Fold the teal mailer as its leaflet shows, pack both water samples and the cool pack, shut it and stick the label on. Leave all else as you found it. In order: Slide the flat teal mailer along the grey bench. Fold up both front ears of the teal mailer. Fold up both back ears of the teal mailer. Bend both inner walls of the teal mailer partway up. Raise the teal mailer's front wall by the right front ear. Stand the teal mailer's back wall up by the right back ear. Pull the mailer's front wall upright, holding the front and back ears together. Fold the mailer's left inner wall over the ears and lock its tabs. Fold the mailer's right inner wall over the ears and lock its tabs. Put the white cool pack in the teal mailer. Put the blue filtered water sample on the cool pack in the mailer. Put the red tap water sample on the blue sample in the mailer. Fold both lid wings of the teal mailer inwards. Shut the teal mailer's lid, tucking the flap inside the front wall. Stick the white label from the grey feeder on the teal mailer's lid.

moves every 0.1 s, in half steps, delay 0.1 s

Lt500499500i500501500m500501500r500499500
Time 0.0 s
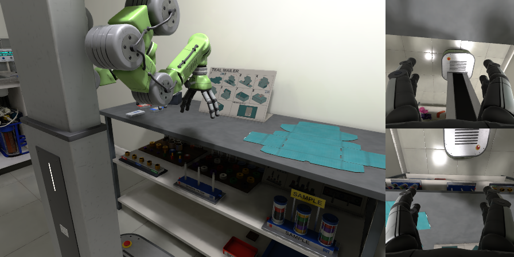C520 R505563491500600500418500558126t518426647i518574647m482574647r482426647e469528429 L448567538500600500582500442126t518574647i518426647m482426647r482574647e393530491

R506508513502500502500t500506500i500494500m500494500r500506500 L504504513498490498500t500494500i500506500m500506500r500494500
R518520536503500505500t500512500i500489500m500489500r500511500 L512512535494476497500t500488500i500512500m500512500r500488500
R529524554505500505500t500511500i500489500m500489500r500511500 L521516551492468497500t500489500i500512500m500512500r500488500
R533522563505500505500t500509499i500489499m500489499r500511499 L524516557495466495500t500491500i500511500m500511500r500489500
R533518565505500507500t500506500i500489500m500489500r500511500e537512555 L523512561495464495500t500494500i500511500m500511500r500489500e531506540
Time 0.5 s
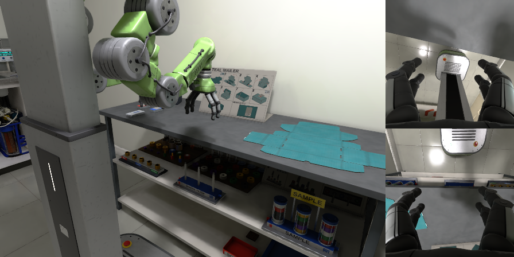C520 R511568501496600502418495558106t518439647i518561647m482561647r482439647e475533439 L452570547503600496592495462105t518561647i518440647m482440647r482560647e400533498

R533514565505500507500t500505500i500489500m500489500r500511500e535500553 L522510559495464495500t500495500i500511500m500511500r500489500e529496542
R533512565507500505500t500506500i500488500m500488500r500512500e535496551 L522506557495464493500t500495500i500511500m500511500r500489500e527494542
R531512563507500505500t500507500i500489500m500489500r500511500e533496551 L522506557495466493500t500493500i500511500m500511500r500489500e526496545
R530510560507500505500t500508500i500489500m500489500r500511500e519496528 L521506555495466495500t500492500i500511500m500511500r500489500e526506545
R528508556507502505500t500508500i500488500m500488500r500512500 L519506550495464495500t500491500i500512500m500512500r500488500
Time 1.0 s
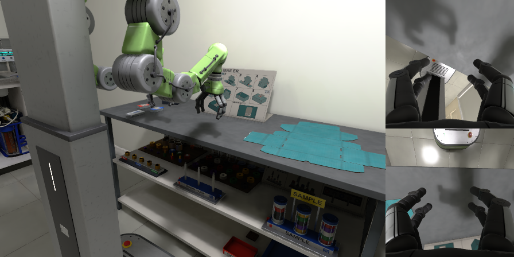C520 R519572518489599506419488557082t518448647i518545647m482545647r482455647e484531451 L459572562509599491599490491082t518552647i518454647m482454647r482546647e406531508

R521504540t500508500i500488500m500488500r500512500 L514502533494446497500t500491500i500512500m500512500r500488500
R509500518504500501500t500509500i500488500m500488500r500512500 L504500513491418504500t500491500i500512500m500512500r500488500
Rt500509500i500495500m500495500r500505500 L498498500488400508500t500492500i500505500m500505500r500495500e502504502
Rt500511500i500495500m500495500r500505500e502512502 L497496495488394510500t500490500i500505500m500505500r500495500e500494500
R499498496t500512500i500497500m500497500r500503500 L497498495486392510500t500488500
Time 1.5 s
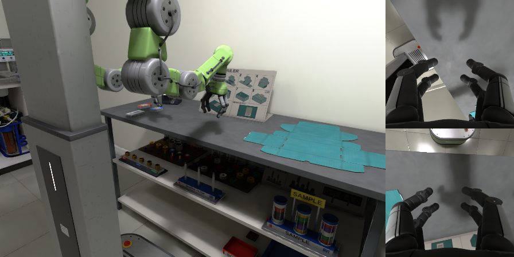C520 R522573525487599509419484557054t518461647i518531647m482531647r482469647e488530457 L461573568513599491581495559054t518539647i518469647m482469647r482531647e410534515

Rt500503499i500492498m500492498r500508498 L500500498486392510500t500496499i500508498m500508498r500492498e502504502
Rt500512497i500479494m500479494r500521494 L502498500486394510500t500488497i500521494m500521494r500479494e502496502
Rt500501500i500499500m500499500r500501500 L500500500486394510500t500498500i500501500m500501500r500499500e500496500
Rt500509498i500493498m500493498r500507498 L498500498486394510500t500491498i500507498m500507498r500493498
Rt500498502i500511503m500511503r500489503 L496498497486394510500t500502501i500489503m500489503r500511503e504504503
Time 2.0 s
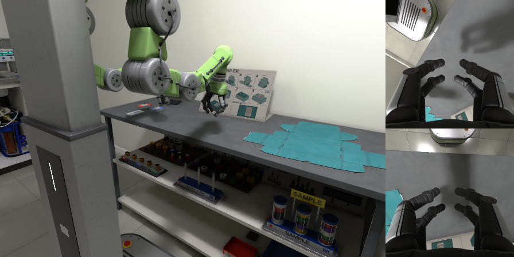C520 R523573525487599509419484557030t518473646i518519645m482519645r482481645e489532457 L461573568513599491493510599030t518526646i518481645m482481645r482519645e409534515

Rt500499501 L498498498486394510500e502498500
L500500498486394510500e502498500
L498500498490422508500e500496500
L498498500495464503500
hold
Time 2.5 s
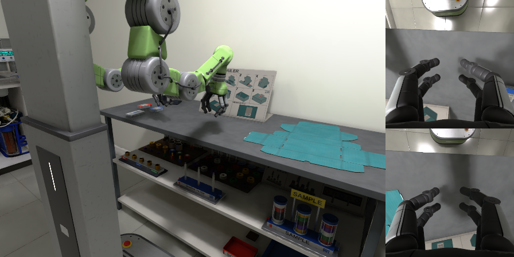C520 R522573525487599509419484557039t518473647i518528647m482528647r482472647e488531457 L461573568513599491420516558039t518528646i518472647m482472647r482528647e409534515

hold
hold
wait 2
R497498495 L499498496
hold
R498498498
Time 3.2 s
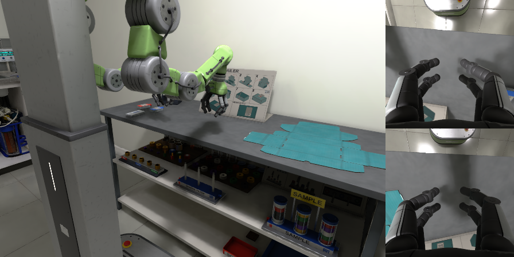C520 R522573524487599509419484557040t518473647i518528647m482528647r482472647e488531457 L461573568513599491419516557039t518528646i518472647m482472647r482528647e409534514

hold
hold
B500499499
B503493495
B508483488
B513471479
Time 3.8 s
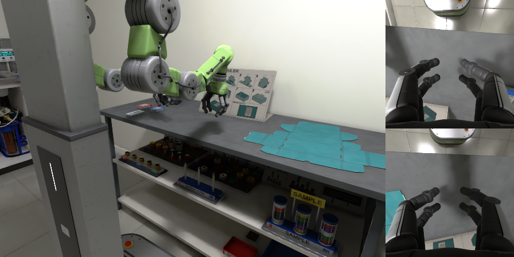C520 R524572523488599509420485558040t518473647i518528647m482528647r482472647e489531456 L463573567513599490420516558039t518528646i518472647m482472647r482528647e411534514

B517460472
B520451466
B522446462
B523442458
B523441458
